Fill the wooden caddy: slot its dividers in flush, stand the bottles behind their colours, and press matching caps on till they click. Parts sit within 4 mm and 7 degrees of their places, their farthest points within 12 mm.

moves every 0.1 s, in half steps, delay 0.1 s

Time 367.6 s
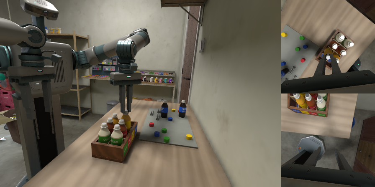C514 R412557371500600500478500402060e361486303 L487564399500600500416500446019e500471479

L497526503500502500516
hold
L499506502
hold
hold
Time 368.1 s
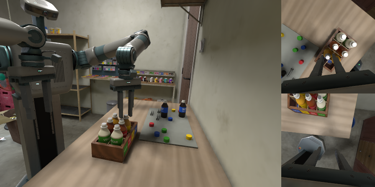C514 R412556371500600500478500402060e361486303 L487568399500600500415500447035e500473479

hold
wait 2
L498482501
L502464506
L518444524
L538434549
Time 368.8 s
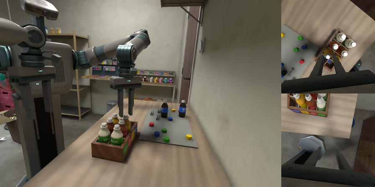C514 R412557371500600500478500402060e361486303 L488565399500600500415500447035e500472479

L559448579
L578466600
L588486614e511512616
L594494618e508516617
L592496619e504520612
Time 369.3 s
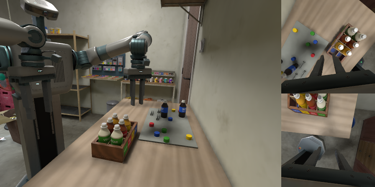C514 R412556371500600500478500402060e361486303 L501557416500600500415500447035e501470497

L592496621e500524606
L592496619500498500500e495524604
L594496620
L592496621
L592494619
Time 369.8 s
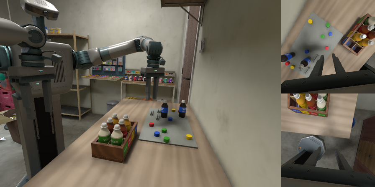C514 R412556371500600500478500402060e361486303 L520556440500600499416499446035e501474520

L592496619
L591498617502500499500e486522565
L587508612
L578520600
L555532573
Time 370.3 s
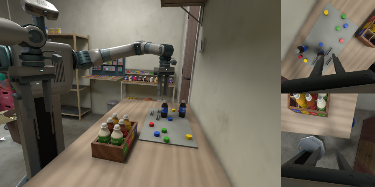C514 R412556371500600500478500402060e361486303 L541557465499600499416499446035e498481539

L531538543
L512530519
L502518506
L498510501
hold
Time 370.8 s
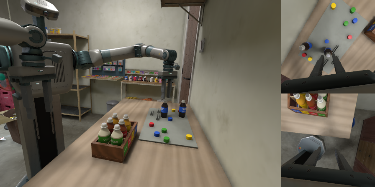C514 R412556371500600500478500402060e361486303 L545563470500600500416500446035e498484541

hold
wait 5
L495496497
hold
hold
hold
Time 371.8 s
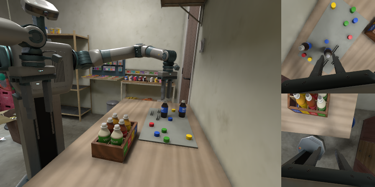C514 R412556371500600500478500402060e361486303 L545563470500600500416500446035e498485541

hold
L498508499
L498516501
L498524501
L498524501
hold
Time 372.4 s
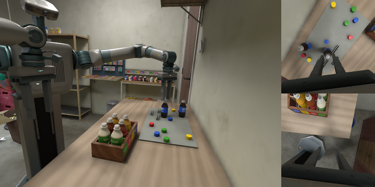C514 R412556371500600500478500402060e361486303 L545566470500600500416500446035e498486541

hold
hold
L496500499500500500465
hold
L498498501
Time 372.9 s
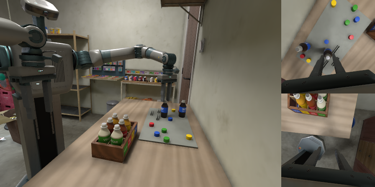C514 R412556371500600500478500402060e361486303 L545568470500600500416500446020e498487541

L498498501
L498496501
L498484501
L496466499
L489436493
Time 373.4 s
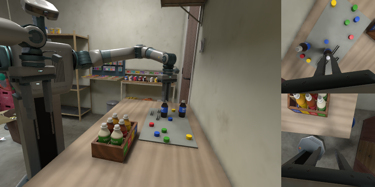C514 R412556371500600500478500402060e361486303 L545567470500600500416500446019e498486541

L476412482e493462492
L451408462e495454483
L426420441e497454476
L407436425e500458466
L398446418e503460460
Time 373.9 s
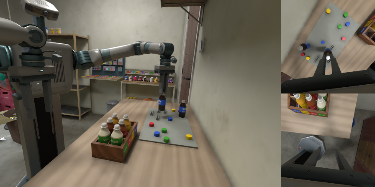C514 R412556371500600500478500402060e361486303 L535551462500600500416500446019e497478538

L396450416e503458453
L393452415e503456447
L393454415e503454441
L391454415e502454435
L391454415e500452429
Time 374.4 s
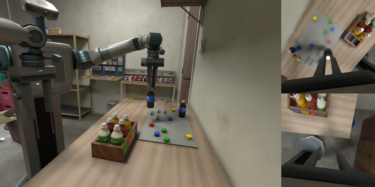C514 R412556371500600500478500402060e362486303 L517543447500600500416500446019e497471531

L391454415e496450424
L393452415
L394454417
L394454417
L396456416e483450409
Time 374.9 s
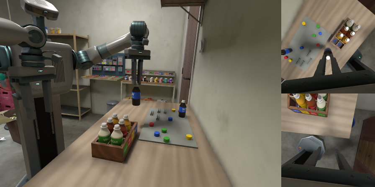C514 R412556371500600500478500402060e362486303 L493533428500600500416500446019e496459513

L399472421e481456410
L408490429
L435512450
L462524472
L485526490
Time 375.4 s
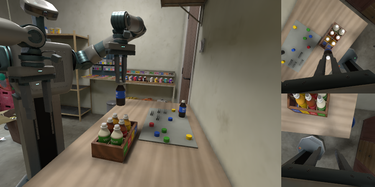C514 R412557371500600500478500402060e362486303 L478531415500600501416500446019e493452499

L494520500
hold
L499504502
hold
hold
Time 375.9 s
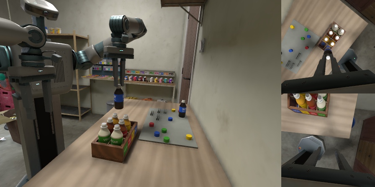C514 R412556371500600500478500402060e361486303 L477535414500600500416500446019e494454497

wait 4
L499498502
hold
hold
L499514502
L498536501
L498568501
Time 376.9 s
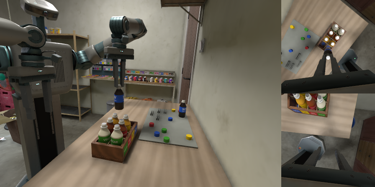C514 R412556371500600500478500402060e361486303 L477536415500600500416500446019e494454497

L498590501e521538479
L499594502
L499586502
L499580502
L499578502
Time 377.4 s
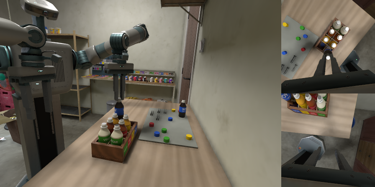C514 R412557371500600500478500402060e362486303 L477554414500600500416500446019e498461494

L499570502
L499556502
L498538501
L498526501499500498516
hold
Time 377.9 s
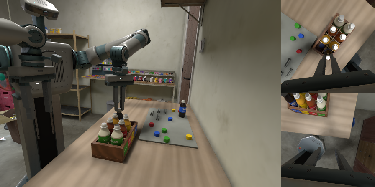C514 R412556371500600500478500402060e362486303 L477567414500600500416500446035e501469491

hold
hold
L499500502
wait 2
L498482501e496490501
L503466503e492480509
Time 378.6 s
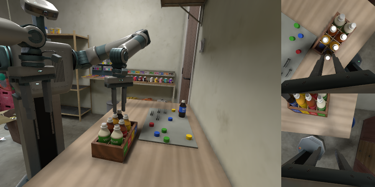C514 R412556371500600500478500402060e362486303 L477568415500600500416500446035e501469490

L524444516
L550436533
L583448555
L606468569
L621486577e507526594
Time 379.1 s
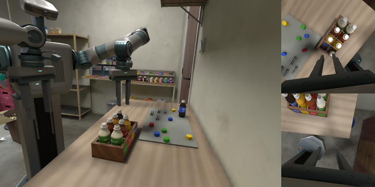C514 R412556371500600500478500402060e361486303 L484558418501600500416500446035e500466498

L626494581e505530588
L626496581e502528583
L626496581e501530573
L626496581e500530563
L626496581e499528552
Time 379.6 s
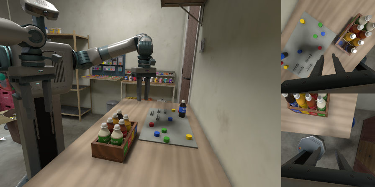C514 R412556371500600500478500402060e361486303 L512557435500600500416500446035e501473520

L628496581e500528542
L628496579e500524534
L626496579
L626496579
L626496581
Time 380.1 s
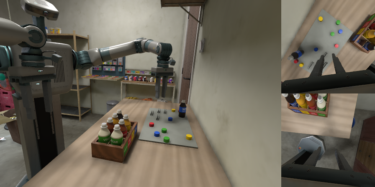C514 R412556371500600500478500402060e361486303 L535556450500600500416499446035e500477527

L626494581
L626494579
L625498578e513518467
L620508573
L607520566
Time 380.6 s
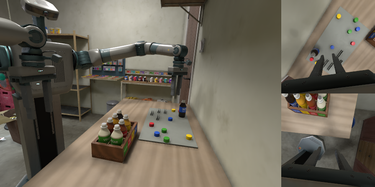C514 R412556371500600500478500402060e361486303 L564556468499600500416499446035e502482525

L576530546
L543536527
L517530509
L505520503
hold
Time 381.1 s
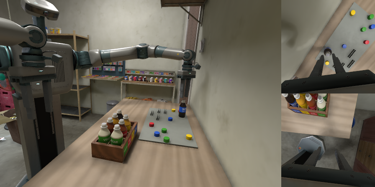C514 R412556371500600500478500402060e361486303 L577562475500600500416499446035e504487521

L498504499
hold
hold
hold
hold
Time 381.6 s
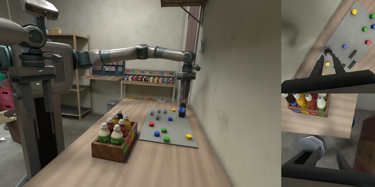C514 R412556371500600500478500402060e361486303 L577564475500600500416500446035e505488521

hold
hold
L495496497
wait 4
L498506499
L498514499
L498522499
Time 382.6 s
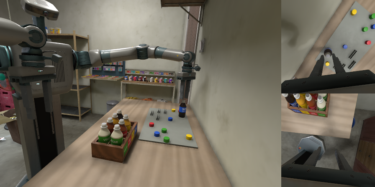C514 R412556371500600500478500402060e361486303 L577564475500600500416500446035e505488521

L498524499
hold
hold
hold
L496498501500500500465
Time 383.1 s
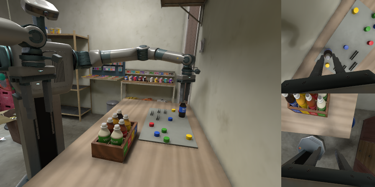C514 R412556371500600500478500402060e361486303 L577568475500600500416500446035e505490521

hold
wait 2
L496496501
L496482501
L495464497
L485432490
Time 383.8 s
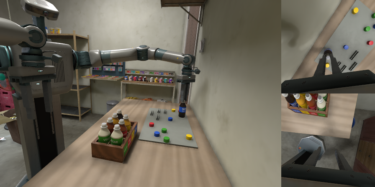C514 R412556371500600500478500402060e361486303 L577568475500600500416500446019e505490521

L468408478
L439408457
L413424438e485450513
L392442426e485454513
L384454418e487458506
